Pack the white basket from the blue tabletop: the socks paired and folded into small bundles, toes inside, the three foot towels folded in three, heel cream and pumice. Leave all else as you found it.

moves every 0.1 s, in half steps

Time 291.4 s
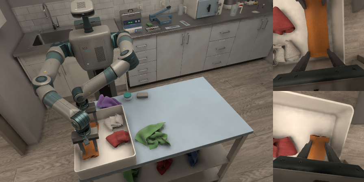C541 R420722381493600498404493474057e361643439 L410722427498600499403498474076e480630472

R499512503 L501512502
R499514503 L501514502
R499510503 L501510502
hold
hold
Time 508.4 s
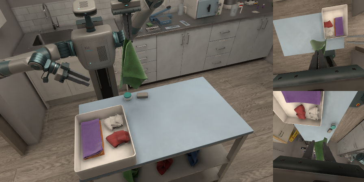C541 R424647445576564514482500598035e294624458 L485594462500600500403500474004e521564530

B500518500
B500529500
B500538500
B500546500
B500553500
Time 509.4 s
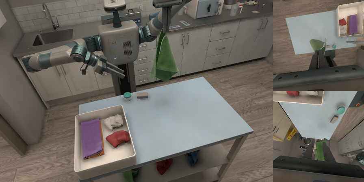C541 R476647459575564514482500598035e342624471 L537594477500600500403500474004e569564543

B500572500
B500570500
B500566500
B500562500
L496498501 B500556500
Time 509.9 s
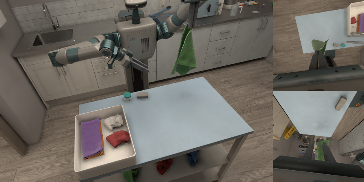C541 R510647469575564514482500598035e376624481 L571594486500600500403500474004e604564553

B500549500
B500541500
B500533500
B500523500
B500513500
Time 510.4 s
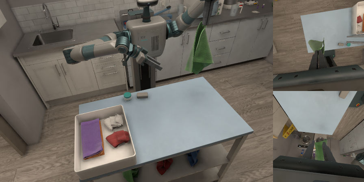C541 R527647473575565513482500598035e396624486 L589594491499600500403499474004e623564558

hold
hold
hold
hold
hold
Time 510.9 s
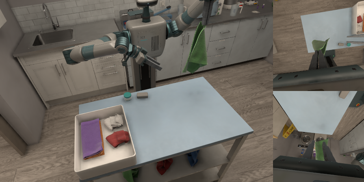C541 R526647473576564514482500598035e396624486 L588594490500600500403500474004e624564558

hold
hold
hold
hold
hold
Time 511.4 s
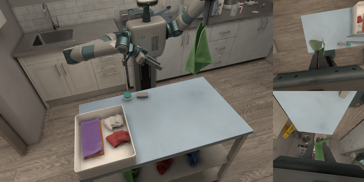C541 R527647473575564514482500598035e397624486 L588594491500600500403500474004e624564558

hold
hold
hold
hold
hold
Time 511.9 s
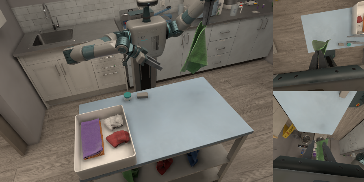C541 R527647473575564514482500598035e397624486 L588594491500600500403500474004e624564558

hold
hold
hold
hold
hold
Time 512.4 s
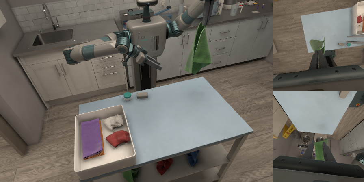C541 R527647473575564514482500598035e397624486 L588594491500600500403500474004e624564558

hold
hold
hold
hold
hold
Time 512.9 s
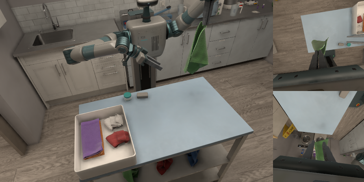C541 R527647473575564514482500598035e397624486 L588594491500600500403500474004e624564558

hold
hold
hold
hold
hold
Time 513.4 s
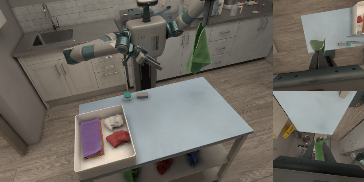C541 R527647473575564514482500598035e397624486 L588594491500600500403500474004e624564558

hold
hold
hold
hold
hold
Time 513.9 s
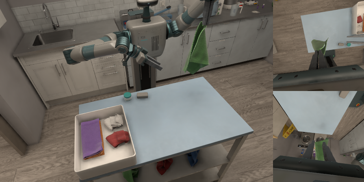C541 R527647473575564514482500598035e397624486 L588594491500600500403500474004e624564558

hold
hold
hold
hold
hold
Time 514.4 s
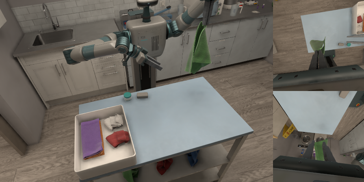C541 R527647473575564514482500598035e397624486 L588594491500600500403500474004e624564558

hold
hold
hold
hold
hold
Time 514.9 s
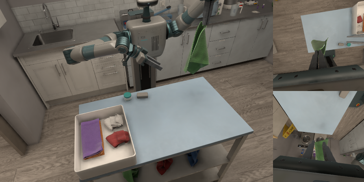C541 R527647473575564514482500598035e397624486 L588594491500600500403500474004e624564558

hold
hold
hold
hold
hold
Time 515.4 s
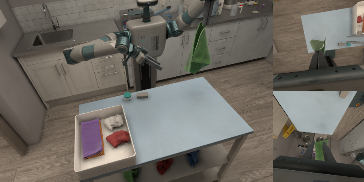C541 R527647473575564514482500598035e397624486 L588594491500600500403500474004e624564558

hold
hold
hold
hold
hold
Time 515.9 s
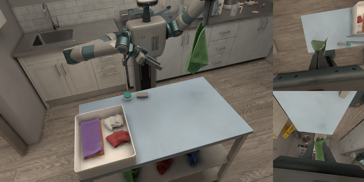C541 R527647473575564514482500598035e397624486 L588594491500600500403500474004e624564558

hold
hold
hold
hold
hold
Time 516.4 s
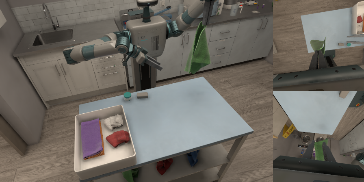C541 R527647473575564514482500598035e397624486 L588594491500600500403500474004e624564558

hold
hold
hold
hold
hold
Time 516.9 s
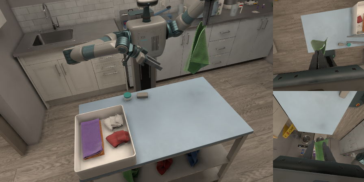C541 R527647473575564514482500598035e397624486 L588594491500600500403500474004e624564558

hold
hold
hold
hold
hold
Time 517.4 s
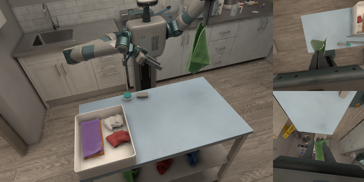C541 R527647473575564514482500598035e397624486 L588594491500600500403500474004e624564558

hold
hold
hold
R504500507501498497500 L501498504500510500500
R506502513503496495500 L501498504500518500500
